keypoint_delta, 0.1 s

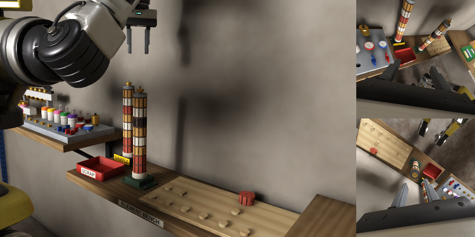R -126 -14 938, 0 100 -2, -99 0 -16, 40. L -451 116 1006, 76 65 4, 28 -27 -92, 76. Base. Camera 442, 1 21 98, 100 -3 0

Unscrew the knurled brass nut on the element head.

R491511500498500472503501528 L512544494513469491534467496
